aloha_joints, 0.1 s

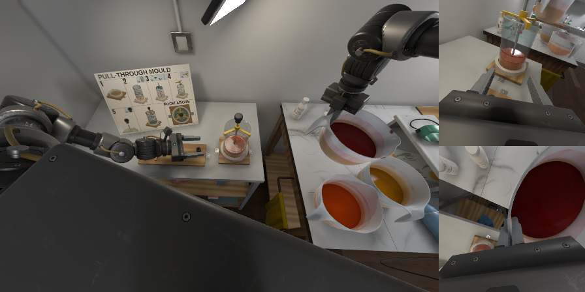R joints 107 10 -126 68 -74 27 -5, 614 -215 253, -8 -12 -99, -51 -85 14, 4. L joints 45 67 -110 116 27 5 -134, 411 232 115, 56 -77 -31, -81 -58 0, 70. Torso joints 884. Base. Head 21 59. Camera 114 24 704, 48 19 -86, 36 -93 0
[0.790, 1.170, -1.923, 2.023, 0.479, 0.095, -2.331, 0.64, 1.865, 0.179, -2.196, 1.192, -1.298, 0.475, -0.082, 0.03, 0.884, 0.000, 0.000, 0.000, 0.371, 1.031]

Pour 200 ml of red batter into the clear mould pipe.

[0.787, 1.170, -1.924, 2.023, 0.482, 0.096, -2.333, 0.64, 1.872, 0.155, -2.198, 1.181, -1.339, 0.511, 0.075, 0.00, 0.884, 0.000, 0.000, 0.000, 0.372, 1.028]
